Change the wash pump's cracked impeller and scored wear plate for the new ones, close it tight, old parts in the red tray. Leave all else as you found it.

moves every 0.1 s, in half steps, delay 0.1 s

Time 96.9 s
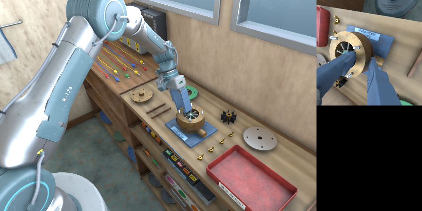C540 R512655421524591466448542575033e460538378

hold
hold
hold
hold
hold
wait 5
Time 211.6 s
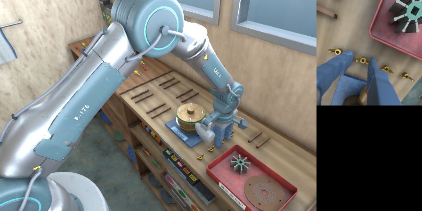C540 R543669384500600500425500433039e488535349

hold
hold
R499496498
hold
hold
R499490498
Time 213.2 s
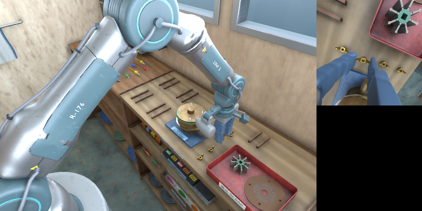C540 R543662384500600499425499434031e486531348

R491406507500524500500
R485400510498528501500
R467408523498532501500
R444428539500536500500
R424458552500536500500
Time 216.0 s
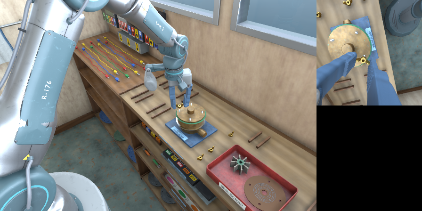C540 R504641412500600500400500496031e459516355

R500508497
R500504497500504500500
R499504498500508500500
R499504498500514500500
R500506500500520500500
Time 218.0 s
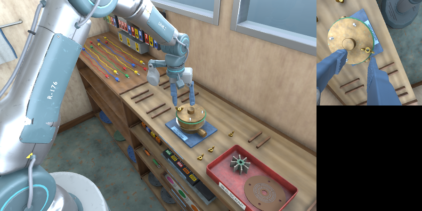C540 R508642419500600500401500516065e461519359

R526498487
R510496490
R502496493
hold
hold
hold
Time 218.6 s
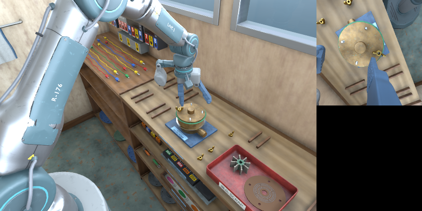C540 R513642417500600500401500516090e464521359

hold
R499498473
R498498446
R494496434
R485496438
R463498463
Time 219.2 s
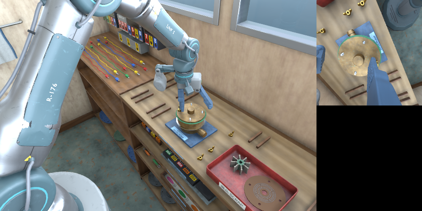C540 R512642408500600501401500516090e463517354

R451498496
R464498528
R487498551
R507498563
R517500558
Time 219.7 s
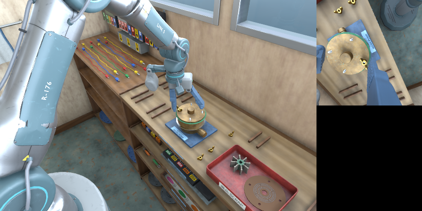C540 R506642414500600500401500516090e460517357

R534498530
R547496498
R537496466
R514496446
R492496435
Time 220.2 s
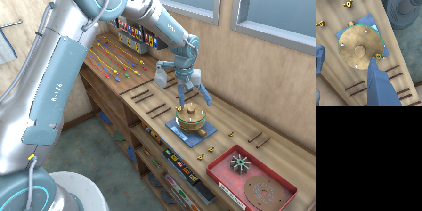C540 R514643414499600500401499516090e464521358

R480498436
R463498460
R451498496
R464498531
R485498552
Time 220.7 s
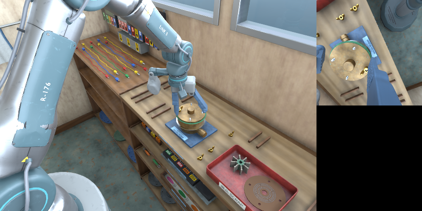C540 R506643406500600500401500516090e460514352

R505500562
R517500558
R535498531
R547496498
R535496467
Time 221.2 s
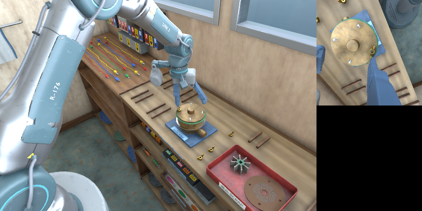C540 R510643418500600499401500516090e462520359

R514496446
R492498435
R480498436
R462498461
R451498496
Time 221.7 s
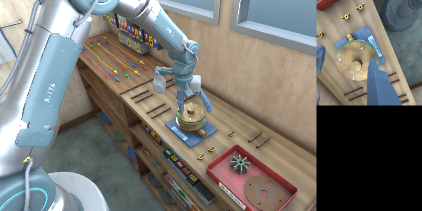C540 R511643405500600500401500516090e463516353

R464498528
R484498551
R505498562
R517500558
R535500531
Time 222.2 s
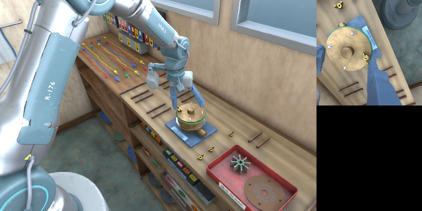C540 R506643416500600500401500516090e460518357

R546496500
R537496466
R514496443
R492498435
R482498438
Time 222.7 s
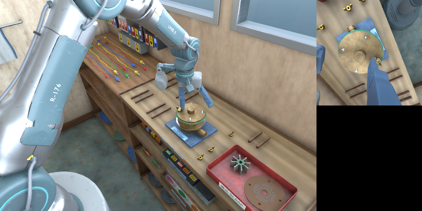C540 R513643411500600500401499516090e464519356

R463498463
R451498496
R462498530
R485498552
R510498564
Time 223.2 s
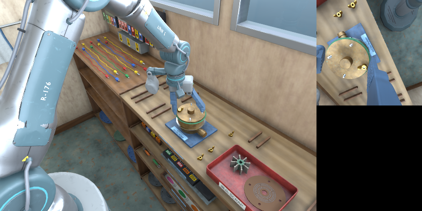C540 R505643410500600500401500516090e460516355

R524498560
R526498530
R525498503
R526496485
R525496477
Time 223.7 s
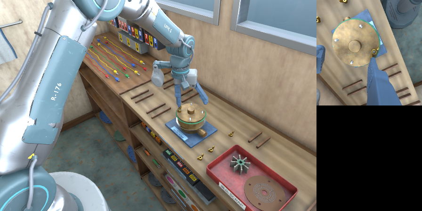C540 R511644418499600500401500516090e463521360

R517496476
R505498478
R498498481
R497498480
R495498478
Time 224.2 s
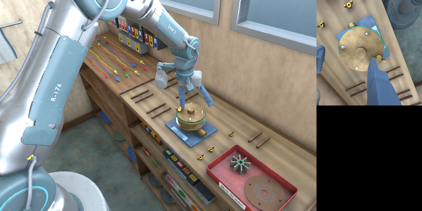C540 R514643414500600501401500516090e465520357

R495498478
hold
hold
hold
R498498494
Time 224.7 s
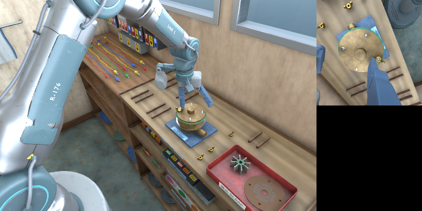C540 R514643414500600502401500517090e464519356

R499496506
R499482506
R504468499497498500500
R527468486499488498500
R556478471500478500500
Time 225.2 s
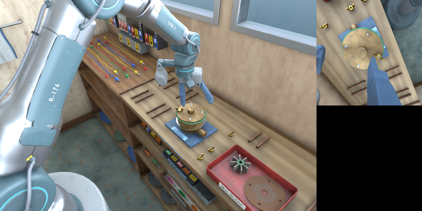C540 R515639414500600500401500515090e464519356

R582490456501470502500
R596496447500464500500
R601498444500462500500
R600500446500460500500
R592518448500458497500
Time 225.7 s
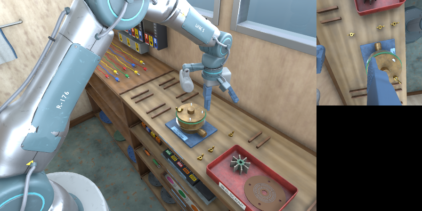C540 R538638402499600500401499484090e474523351

R581542454500454497460
R552570466499456498460
R525590480499462498460
R505586491500468497460
R499566493502476499469
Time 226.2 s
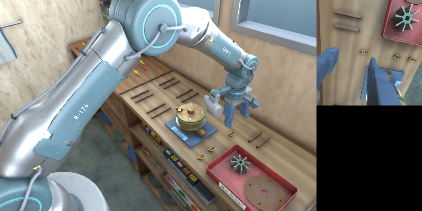C540 R554654393499600500414499448056e487535350

R499534496502488499500
hold
hold
hold
hold
hold
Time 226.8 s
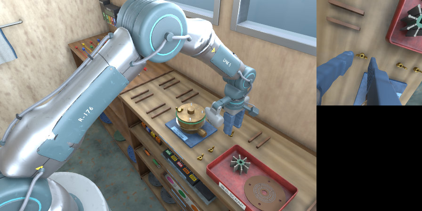C540 R554661392500600500419500442038e490539351

hold
hold
R496496501
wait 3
R501514502
R504530502499500498500
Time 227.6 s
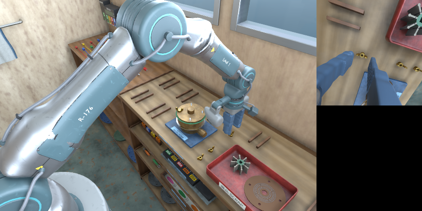C540 R553661392500600500419500442038e490539351

R504534502
R501526502
R500516500
R501508502
hold
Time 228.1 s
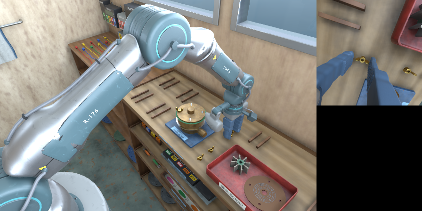C540 R555669393500600499419500442038e492544353

hold
R497498500500500500487
hold
hold
R499496498
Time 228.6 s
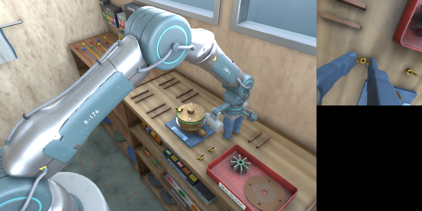C540 R555669394500600500419500442031e493545353

R499494498
R499484498
R499474498
R499466498
R499468498
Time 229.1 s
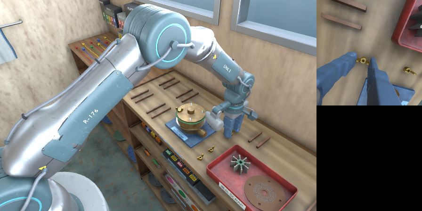C540 R555666393500600500419500442031e491542352

R497480500
R497492500
hold
hold
R497468500500508500500
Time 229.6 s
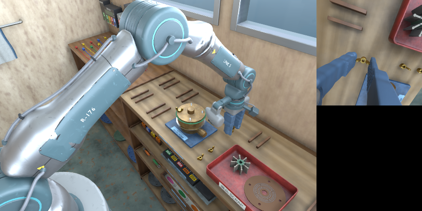C540 R555663393500600499419500442031e491541352

R495438504500516500500
R492412506500524500500
R486404508500530500500
R472410517500534500500
R451426526500534500500
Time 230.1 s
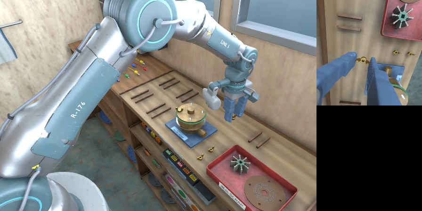C540 R553644395501600500409500459031e486532349

R426456535500534500500
R410480541500534500500
R411496539500530503500
R422500533500524503500
R443506525501518502500
